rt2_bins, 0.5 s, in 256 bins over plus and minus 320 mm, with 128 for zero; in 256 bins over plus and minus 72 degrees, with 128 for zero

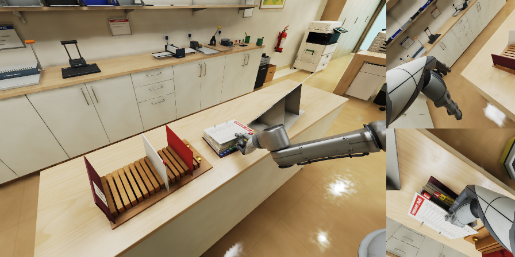R 660 -370 73, 95 24 -18, -17 -5 -98, 0, tips 17 44 134, 18 58 135, 7 48 68, -11 46 60. L 429 498 378, 0 0 -100, -100 -1 0, 104, tips 9 10 133, 25 -112 135, 6 -113 135, -11 -113 131. Base. Head -14 38. Camera 137 -21 587, 76 -19 -62, -24 -97 0

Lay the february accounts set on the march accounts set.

0 123 126 127 124 146 128 255 127 122 130 127 134 130 128 128 128 128 128 128 128 128 128 128 128 128 0 128 128 128 128 128 128 128 128 128 128 128 128 128 128 128 128 128
